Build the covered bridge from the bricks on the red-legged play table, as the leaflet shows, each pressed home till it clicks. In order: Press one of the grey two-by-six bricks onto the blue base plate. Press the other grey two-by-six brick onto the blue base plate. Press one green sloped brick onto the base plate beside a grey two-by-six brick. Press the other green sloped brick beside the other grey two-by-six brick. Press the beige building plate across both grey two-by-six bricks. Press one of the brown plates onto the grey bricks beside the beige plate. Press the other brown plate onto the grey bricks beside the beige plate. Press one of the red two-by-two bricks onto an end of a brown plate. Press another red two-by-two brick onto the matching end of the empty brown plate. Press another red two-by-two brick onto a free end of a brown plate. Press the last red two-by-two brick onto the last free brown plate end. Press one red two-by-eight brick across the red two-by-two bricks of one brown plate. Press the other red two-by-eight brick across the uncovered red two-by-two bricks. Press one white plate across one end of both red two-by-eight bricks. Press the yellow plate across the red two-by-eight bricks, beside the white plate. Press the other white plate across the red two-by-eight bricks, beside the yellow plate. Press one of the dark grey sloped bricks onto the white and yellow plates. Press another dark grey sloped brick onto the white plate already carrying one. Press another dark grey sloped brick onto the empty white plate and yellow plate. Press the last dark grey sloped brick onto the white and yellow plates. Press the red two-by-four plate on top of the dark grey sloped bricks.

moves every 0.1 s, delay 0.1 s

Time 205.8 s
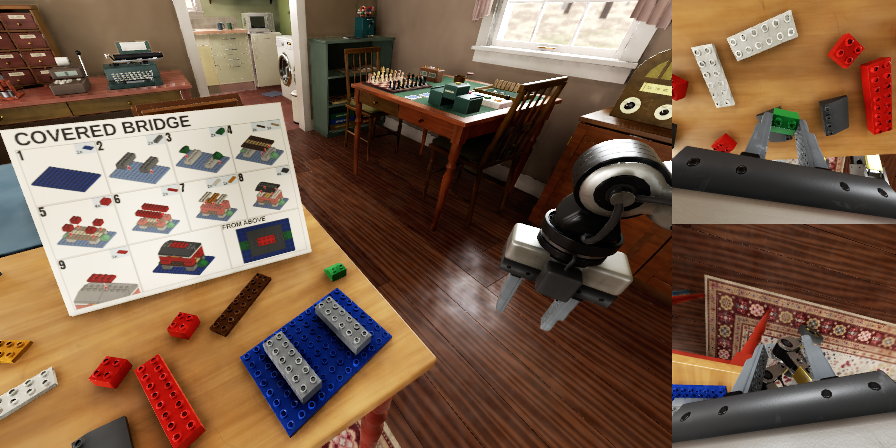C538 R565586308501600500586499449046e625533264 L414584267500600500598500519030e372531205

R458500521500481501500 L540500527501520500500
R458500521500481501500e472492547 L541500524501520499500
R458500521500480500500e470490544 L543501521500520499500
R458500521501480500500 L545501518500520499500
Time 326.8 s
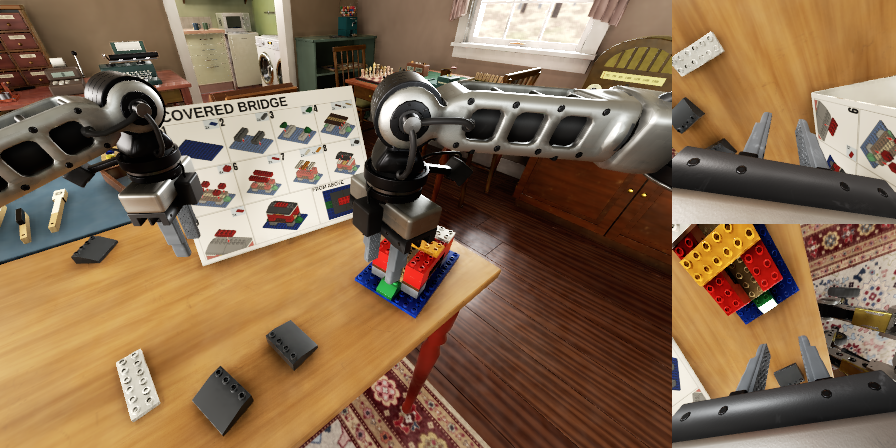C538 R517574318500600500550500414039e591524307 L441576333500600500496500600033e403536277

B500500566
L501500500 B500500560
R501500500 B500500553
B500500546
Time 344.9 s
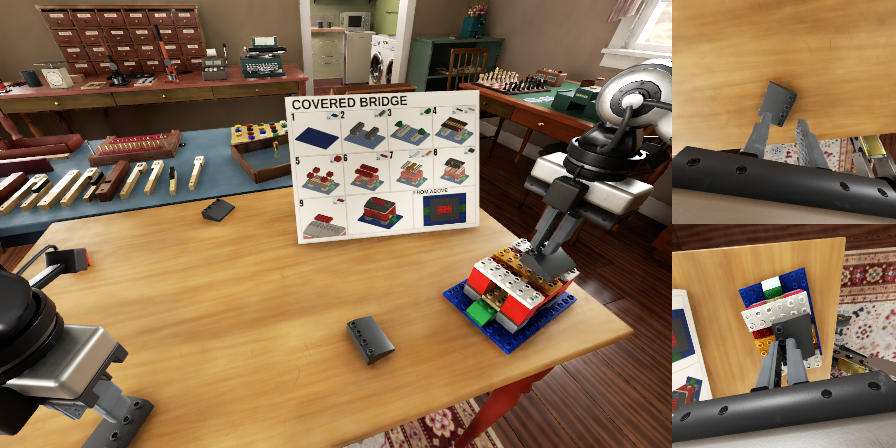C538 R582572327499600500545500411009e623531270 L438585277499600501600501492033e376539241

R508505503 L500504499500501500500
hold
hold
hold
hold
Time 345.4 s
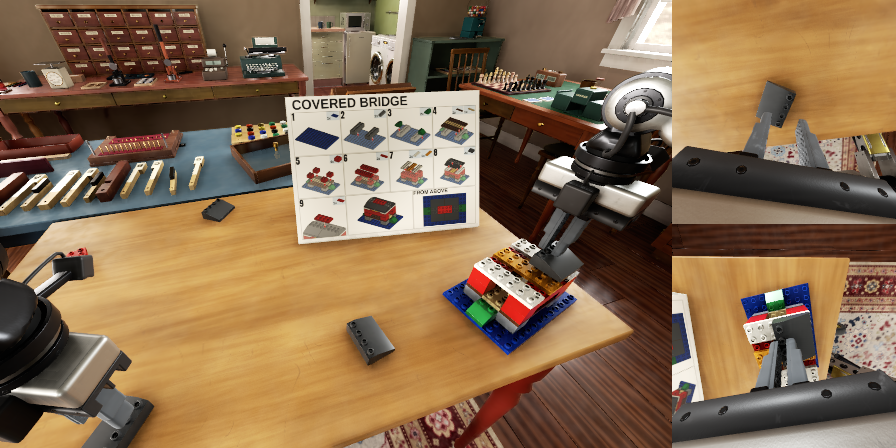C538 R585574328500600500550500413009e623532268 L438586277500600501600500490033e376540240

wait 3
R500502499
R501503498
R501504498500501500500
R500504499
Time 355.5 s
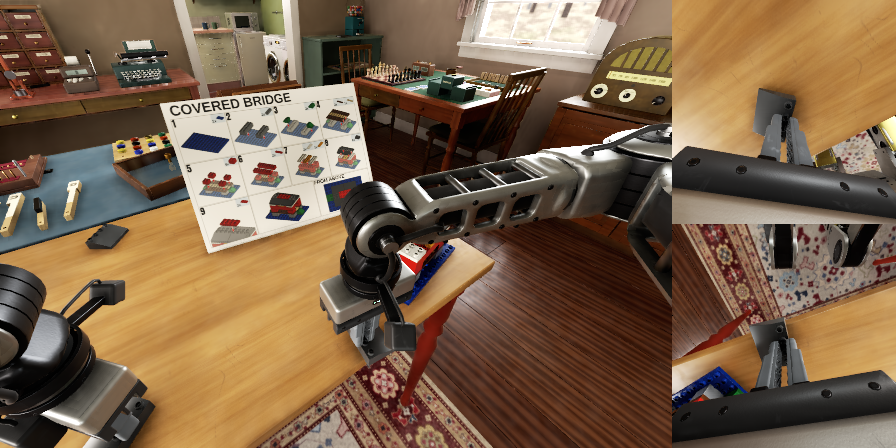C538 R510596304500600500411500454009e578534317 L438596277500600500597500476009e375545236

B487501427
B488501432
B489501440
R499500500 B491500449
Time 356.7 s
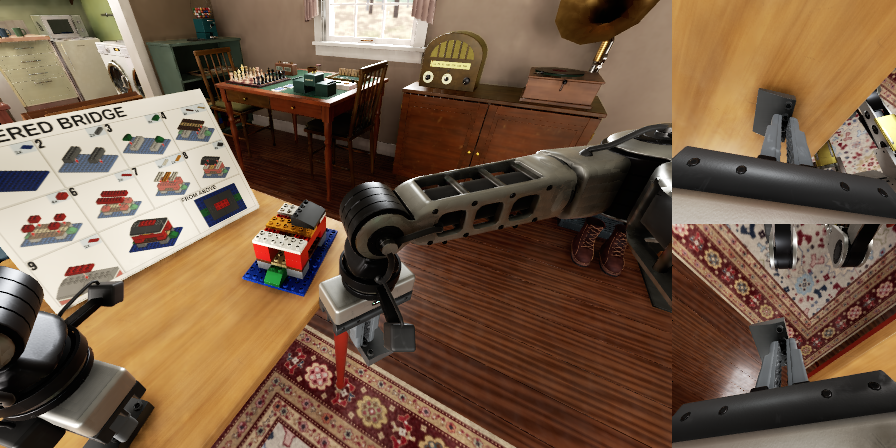C538 R510596304500600501411500454009e580534313 L438596276500600500597500476009e376545234

B539498454
L500500500 B525499470
hold
R499499499 L500500498
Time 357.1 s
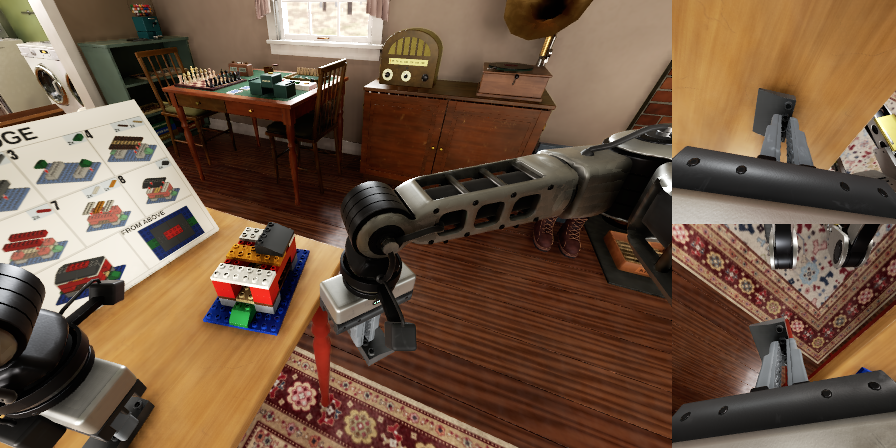C539 R510596304500600500411500454009e581534313 L438596276500600499597500476009e376544239

R499499499
hold
hold
hold
L503490503
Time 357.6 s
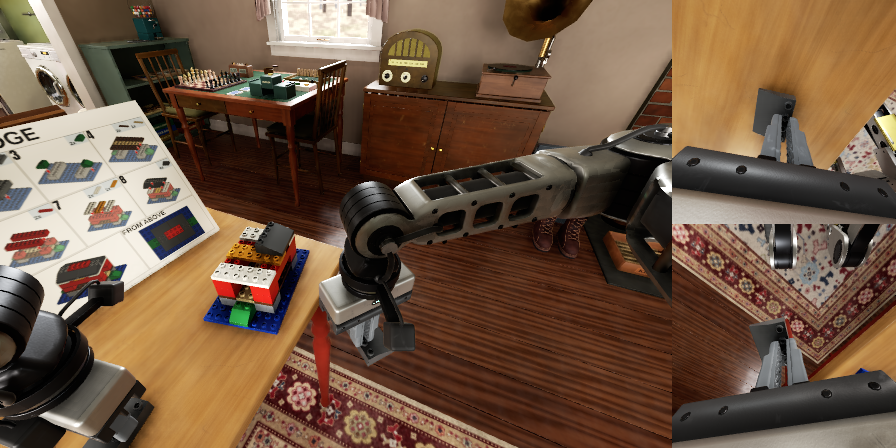C538 R510596304500600500411500454009e581534314 L438596276500600500597500476009e376545239

L508480508
L517471518
L526467526500499500500
L531467531
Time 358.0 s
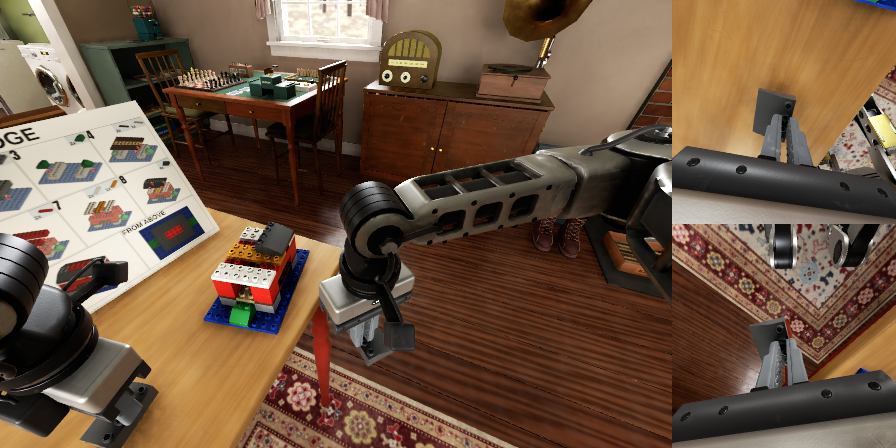C538 R510596304500600500411500454009e581534314 L443587282500600500597500476009e381541251

L533469534500499500500e529475546
L532470536e530468541
L530472539500499500500e531467534
L525477543e530474528
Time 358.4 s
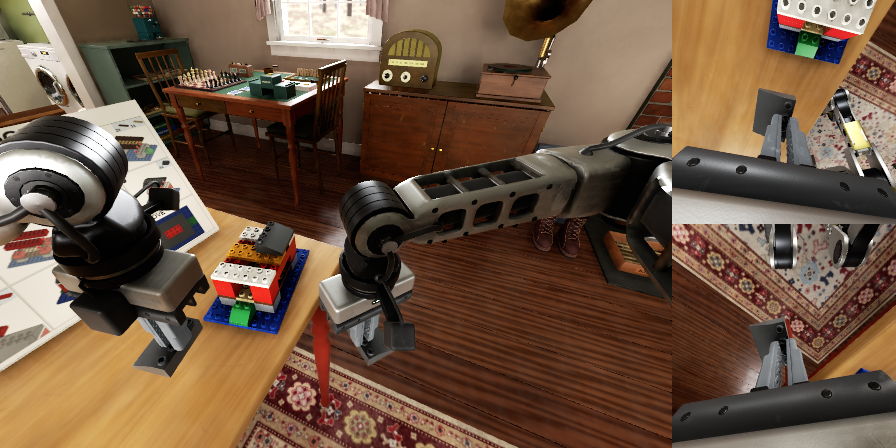C538 R510596304500600500411500454009e581534314 L455575294499600500597501478009e391533265

L521481548
L515487552501499499500
L508493555
L502498557501499500500
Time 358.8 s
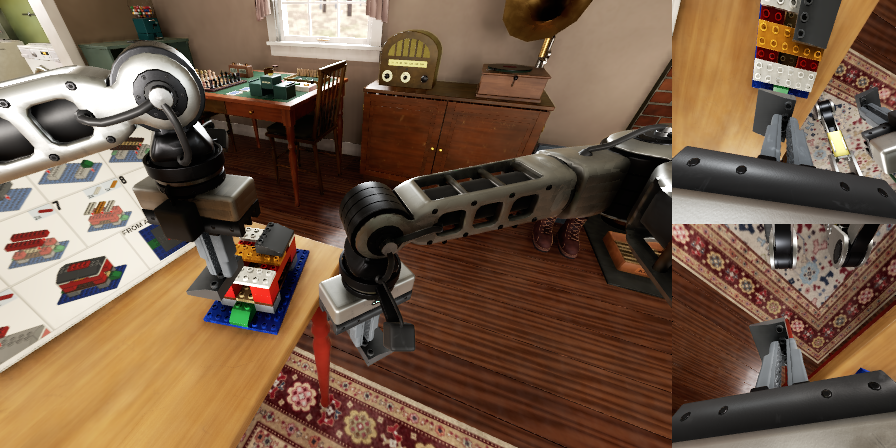C538 R510596304500600500411500454009e581534314 L464567314500600499598500479009e405525277

L500503556
L499511550
L498518542
L498522525
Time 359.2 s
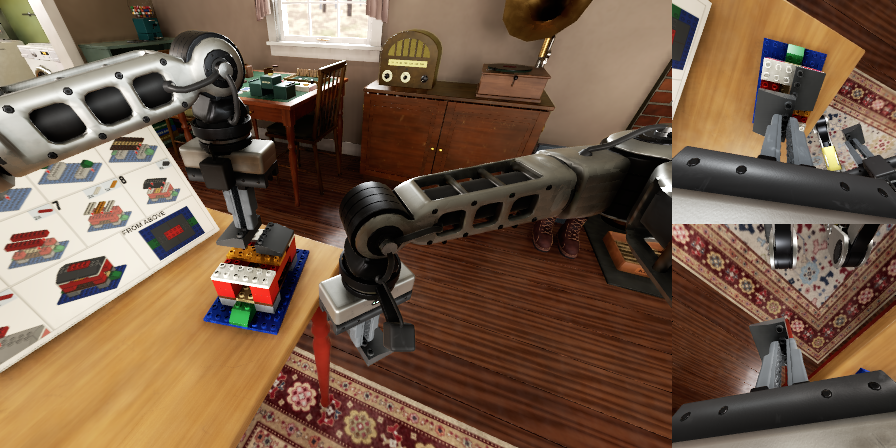C538 R510596304500600500411500454009e581534314 L466567337500600499598500480009e419524284

L498520509
L498513501
hold
hold
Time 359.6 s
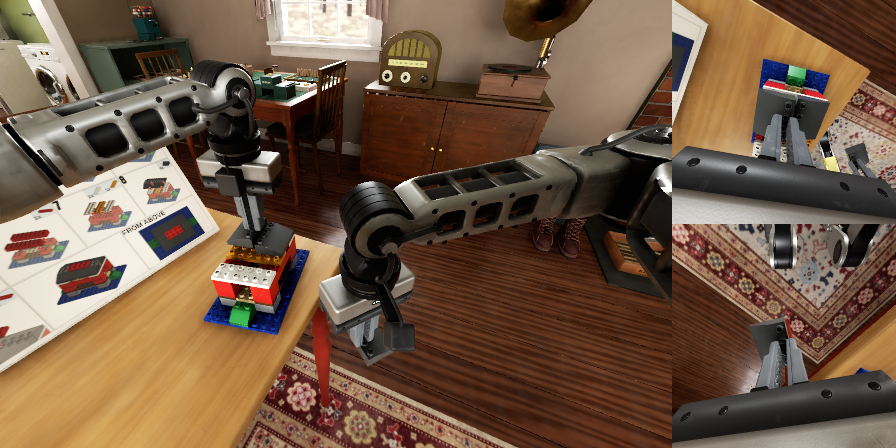C538 R510596304500600500411500454009e581534314 L465575343500600500598500480009e423528286

hold
L500500500
hold
L502501500
L503503500
L503504500
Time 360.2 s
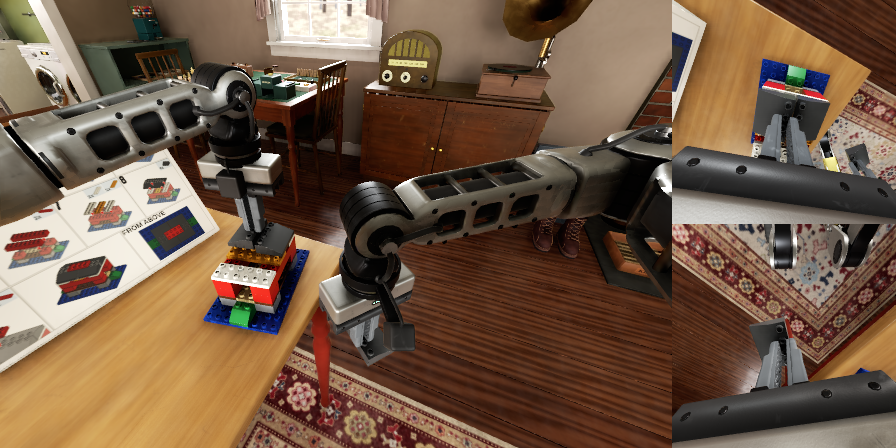C538 R510596304500600500411500454009e581534314 L466575343500600500598500480009e423528286

L501504500
hold
hold
L500502500500500500510
L500502500500500500506
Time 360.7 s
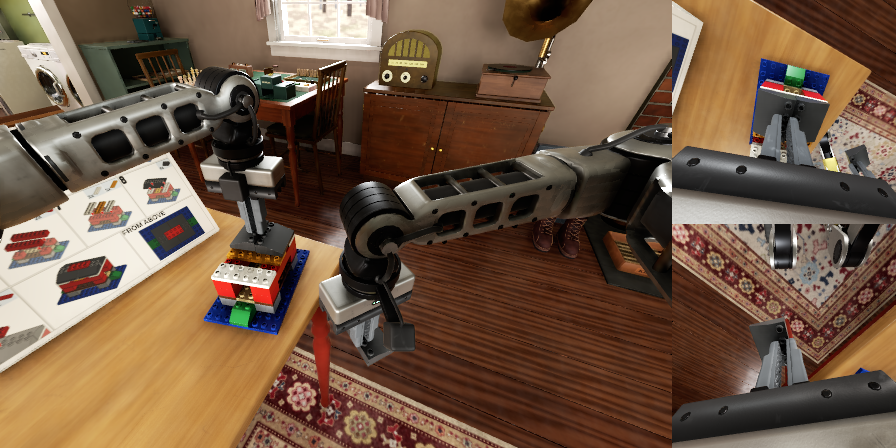C538 R510596304500600500411500454009e581534314 L466576343500600500598500480009e423528286

hold
hold
L500501500
L500498500
L500495500
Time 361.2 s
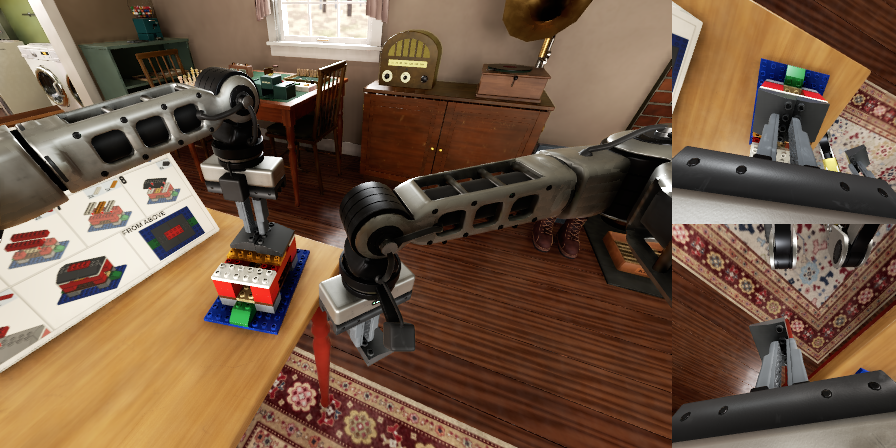C538 R510596304500600500411500454009e581534314 L466576343500600500598500480015e423528286

L500492500
L497491500
L485497503
L473506505
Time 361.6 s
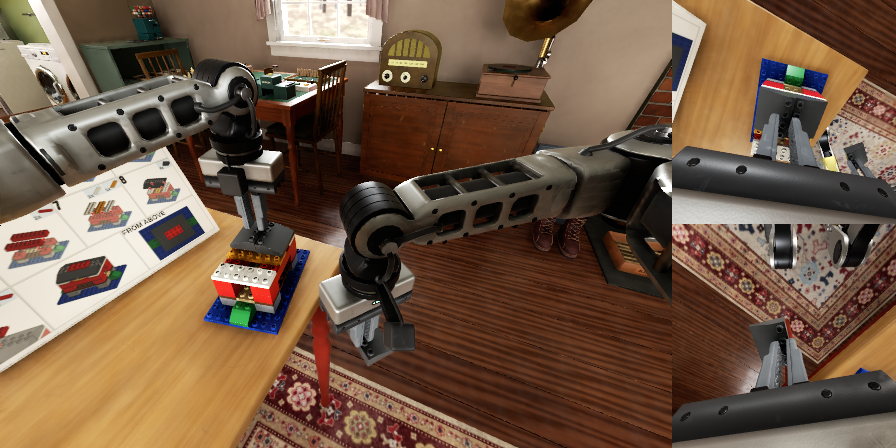C538 R510596304500600500411500454009e581534314 L465573344500600500598500479015e422527285

L478515504
L492519502
L500518501
L500519500
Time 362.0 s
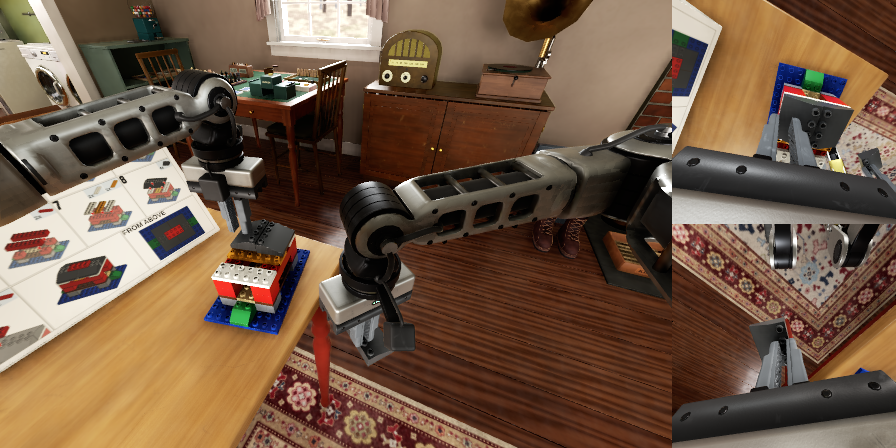C538 R510596304500600500411500454009e581534314 L458577345500600500598500479014e419529285

L500519500
L500516500
L500510500
L500503500
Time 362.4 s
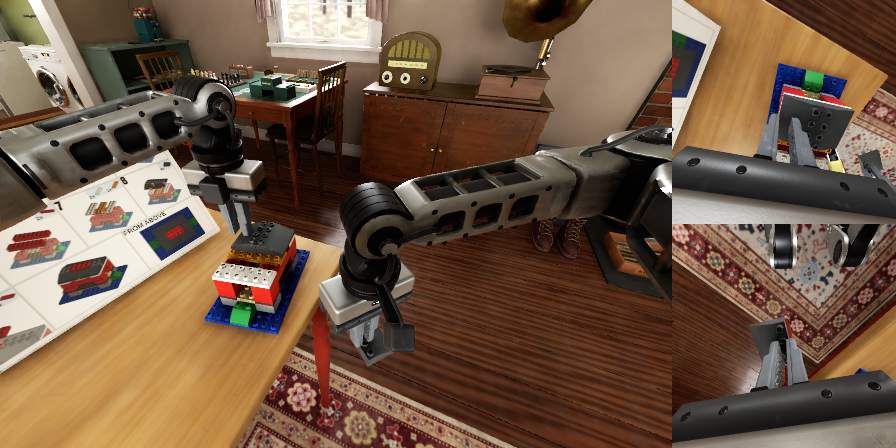C538 R510596304500600501411500454009e581534314 L458578346501600501598499480014e419530285

L500502500
hold
L501502500
hold
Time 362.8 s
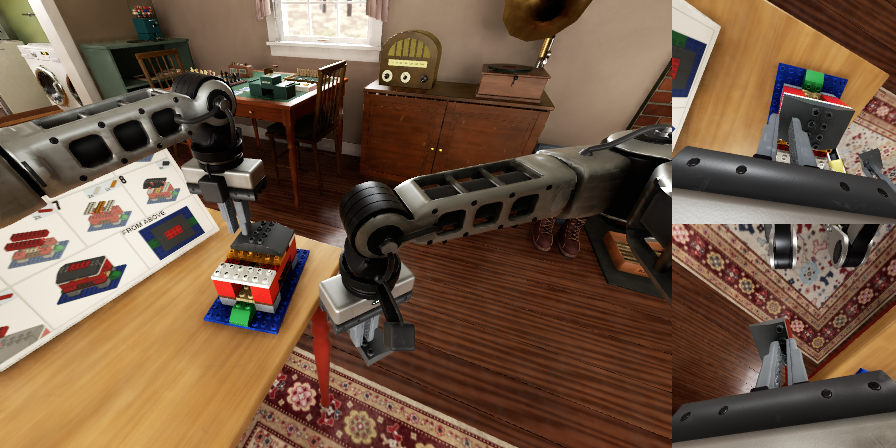C538 R510596304500600500411500454009e581534314 L458578345500600500598500479014e419529285

R500499500500499500500 L500500500
R500493500500494500500 L499493499500499500500
R500486500500488500500 L496485495500498500500
R500481500500484500500 L486482482500496500500
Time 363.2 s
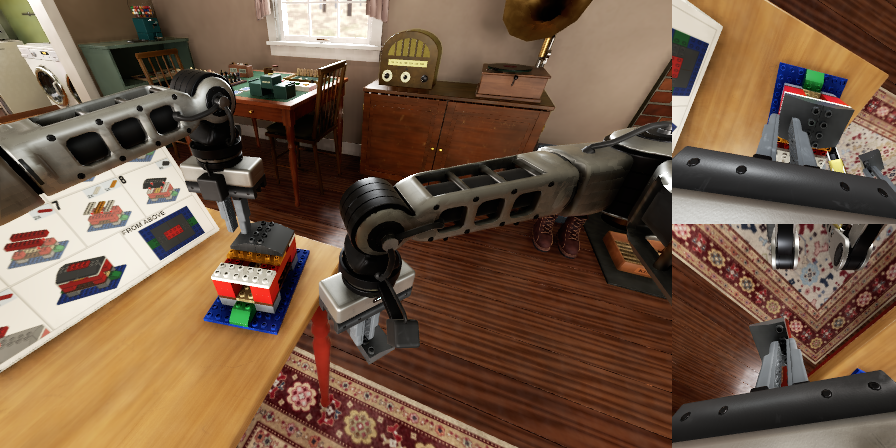C538 R510593304500600500416500446009e581532314 L457575344500600500598500481015e418528284

R500479500500482500500 L476486468500495500500
R499478500500480500500 L469492461500494500500
R499479500500480500500 L468496460500494500500
R499479501500480500500 L468499459499494500500
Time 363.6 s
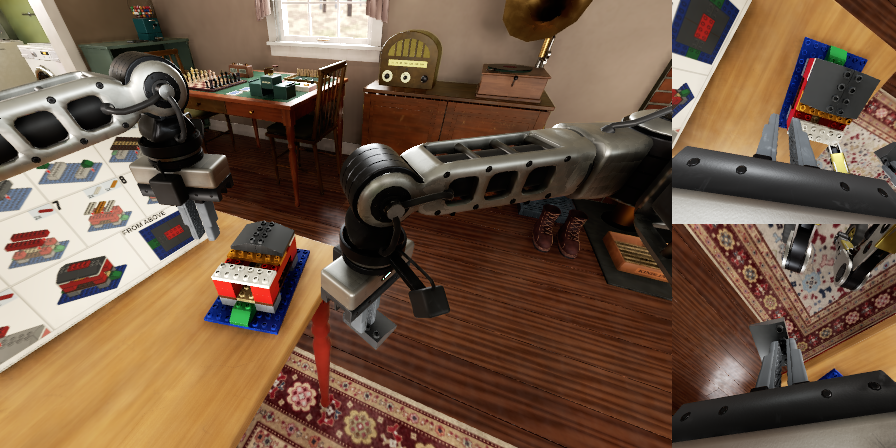C538 R510584304500600500434500425009e581528313 L445571329500600501599500489015e400527274

R498479501500480500500 L468500458499494500500
R496479502500481500500 L468500459499494500500
R493480503500481500500 L468500459499494500500
R491482504500480500500 L468500459499494500500
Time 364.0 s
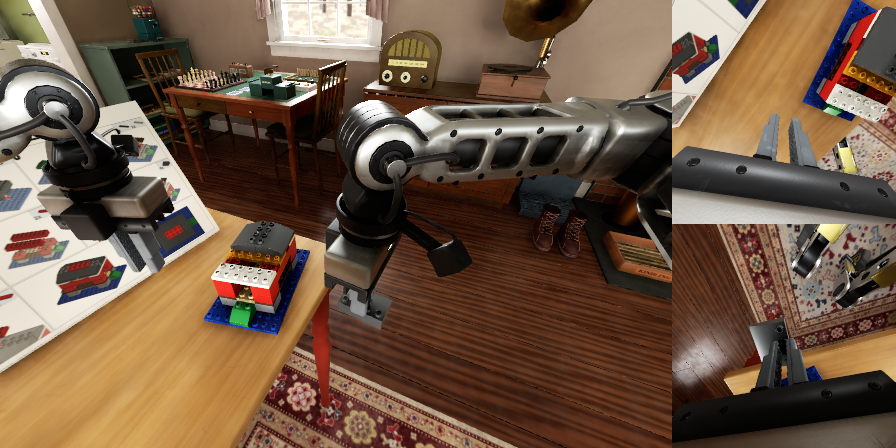C538 R509576305500600500455500411009e581525314 L433571314500600500600500497015e389528263

R489483505500480500500 L468500459500494500500
R487485506500480500500 L468500459500494500500
R484487507500480500500e484492504 L468501460499494500500
R483490508500481500500 L467501461499494500500
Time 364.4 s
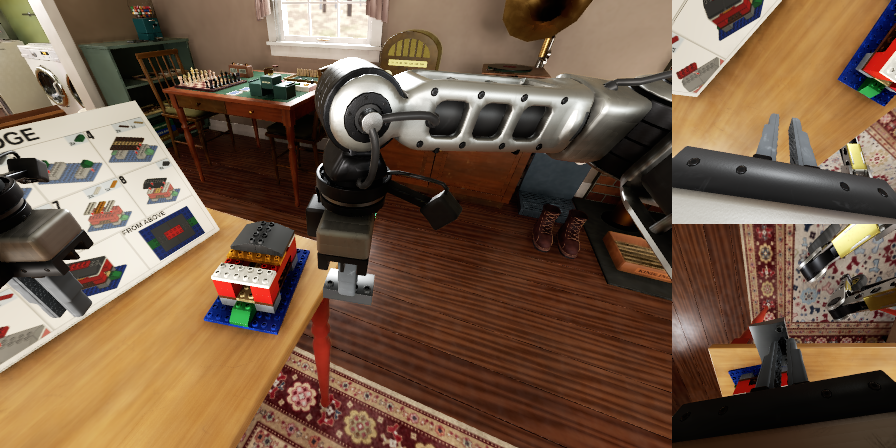C538 R503569307500600500484500401009e576523315 L420571297500600501600500506015e377530244

R482492509500481500500 L465501462499494500500
R482495509501480500500 L463502465499494500500
R481497509501480500500 L460503469499494500500
R481498509500481500500 L456505475500494500500
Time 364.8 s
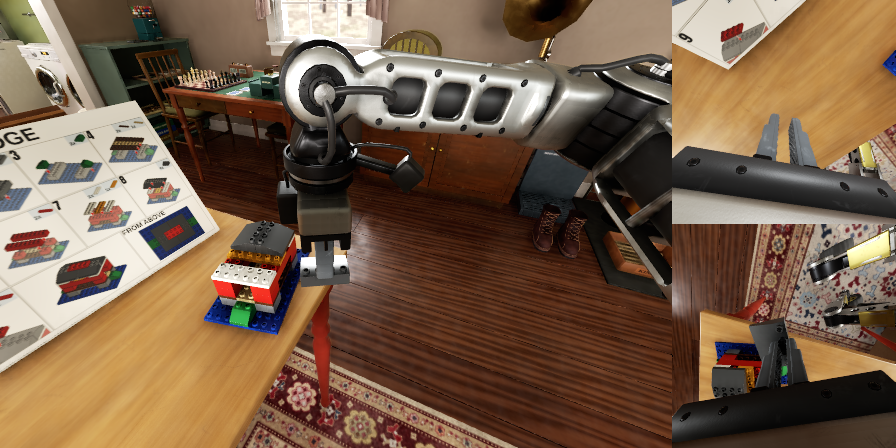C538 R495566311500600500516500401009e566521317 L402571280500600500599500516015e371531216

R481499509500481501500 L453506480500493500500
R481500509500480501500 L452508485500494500500
R480501510500480500500 L451508489500494501500
R480501510500480500500 L450509491500494501500
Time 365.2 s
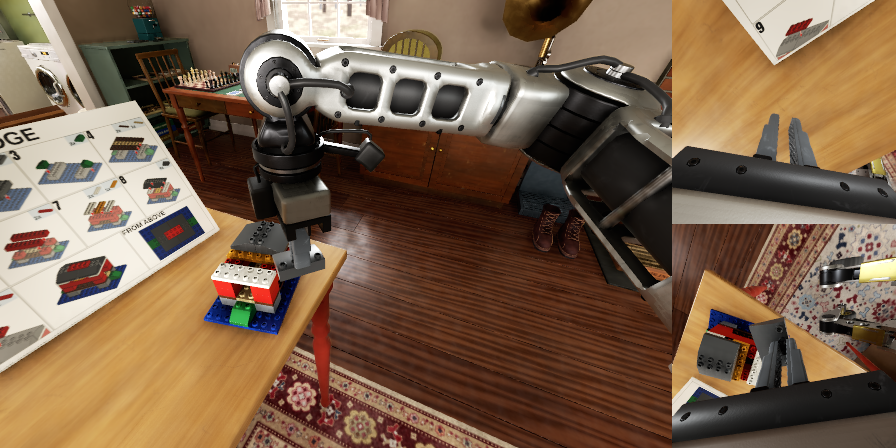C538 R486565315500600500544500410009e558522318 L382575273500600500597500525015e372532202

R481500509501480500500 L450509492500494500500
R481500509501480501500 L450509492500494500500
R481500509500481501500 L450509493500494501500
R481501509500481500500 L450509493500494501500
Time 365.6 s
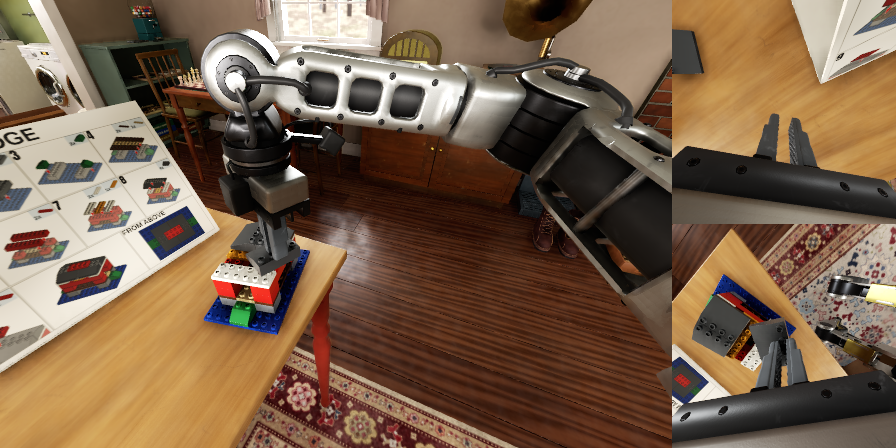C538 R478565319500600500568500427009e550522319 L360578270500600500594500533015e373532199

R481501509500480500500 L450509493500494501500
R480502509500480500500 L450509493500494500500
R481502510500480500500 L451509493500494500500
R481504509501480500500 L451510493500494501500
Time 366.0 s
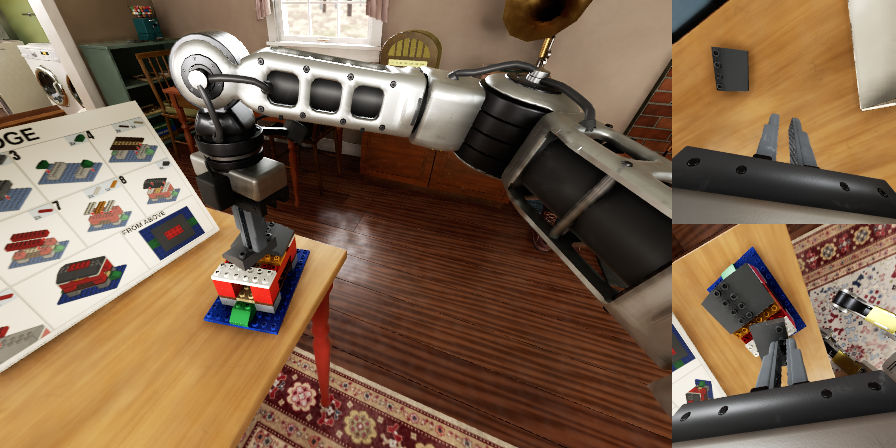C538 R470566323500600500587500450009e541523318 L339582266501600500591499542015e372532203

R482506509501480501500 L451511493500494501500
R484509508500480501500 L455513494500494501500
R487513506500482500500 L461515495500495501500
R492516503500489500500e493504498 L474515497500496501500e499499522
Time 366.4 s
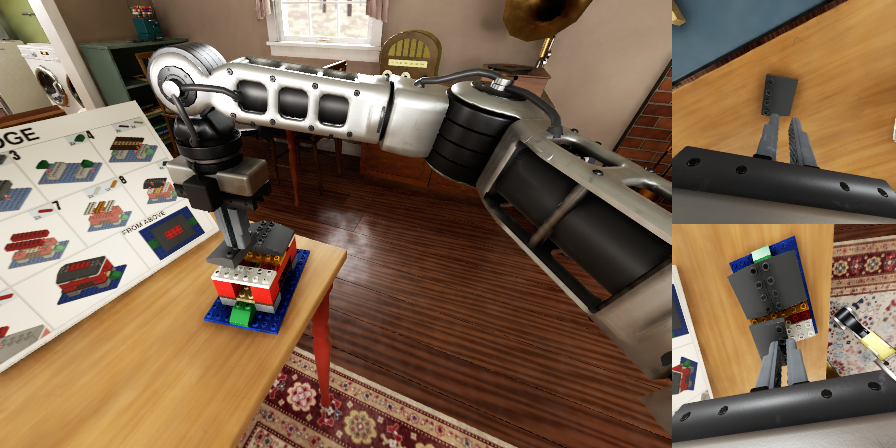C538 R463570327500600500597500476009e534525317 L319588263500600500587500549015e371535213

R497517501e500505500 L486513499
R501511500e501506501 L494507501500499501500
R501504500
hold
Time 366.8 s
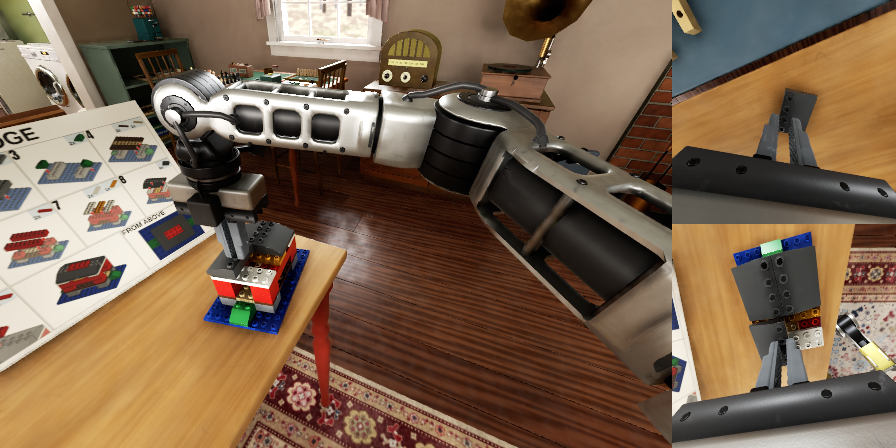C538 R462575327500600500598500480009e534526317 L316592263500600500586500551015e371534217

hold
hold
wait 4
R500501502 L500505501501500500511
R501503504 L500511501
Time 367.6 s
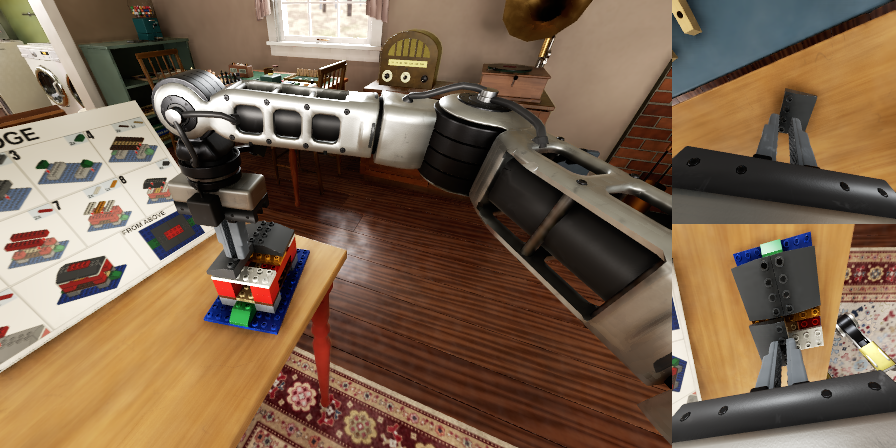C538 R463575327500600500598500480009e534526317 L316592263500600500586501551015e371534217

R501504503 L500511501
R501504501 L500508501
hold
R500502500
